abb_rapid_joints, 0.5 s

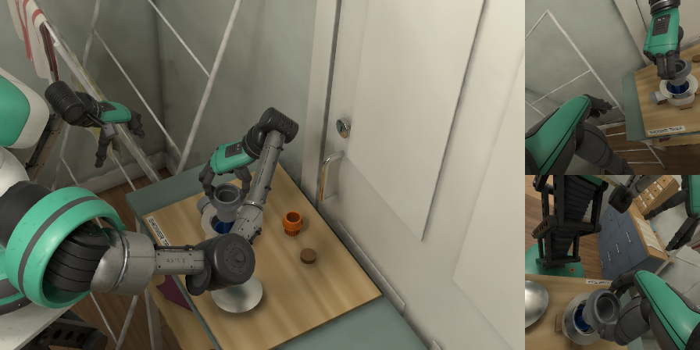R joints 53 27 -41 71 85 -106 -92, 475 -143 199, 1 0 -100, -59 81 -1, 50, tips 15 14 124, 24 80 125, 6 79 125, -10 42 56, -22 41 51. L joints 9 -10 -31 137 -24 -114 13, 360 57 291, 0 0 -100, -100 0 0, 96, tips 15 12 123, 21 -106 124, 4 -106 125, -13 -107 122, -28 -104 102. Torso joints 374. Base. Camera -467 -970 1621, 53 41 -74, 64 -77 3
T_ROB_R: MoveAbsJ [52.8,26.5,-41.0,70.7,85.2,-105.8,-92.2], vmax, fine, tool0;
T_ROB_R: g_MoveTo 50.4;
T_ROB_R: Set_thumb [15.3,14.0,124.3];
T_ROB_R: Set_index [24.3,80.1,125.2];
T_ROB_R: Set_middle [6.3,78.7,125.2];
T_ROB_R: Set_ring [-10.0,42.1,56.4];
T_ROB_R: Set_little [-21.6,41.4,51.2];
T_ROB_L: MoveAbsJ [9.3,-10.1,-30.6,137.4,-24.5,-113.9,13.3], vmax, fine, tool0;
T_ROB_L: g_MoveTo 96.0;
T_ROB_L: Set_thumb [15.1,12.0,123.1];
T_ROB_L: Set_index [21.1,-105.7,124.2];
T_ROB_L: Set_middle [4.0,-106.2,125.3];
T_ROB_L: Set_ring [-12.5,-106.9,121.6];
T_ROB_L: Set_little [-28.1,-104.4,102.2];
Set_torso [373.9];
Set_base [0.0,0.0,0.0];

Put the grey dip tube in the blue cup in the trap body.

T_ROB_R: MoveAbsJ [51.7,25.6,-41.5,68.7,84.0,-103.8,-94.3], vmax, fine, tool0;
T_ROB_R: g_MoveTo 35.5;
T_ROB_R: Set_thumb [17.0,35.4,120.4];
T_ROB_R: Set_index [22.8,67.1,123.4];
T_ROB_R: Set_middle [6.2,67.9,122.2];
T_ROB_R: Set_ring [-10.5,41.6,56.9];
T_ROB_R: Set_little [-21.2,41.4,51.1];
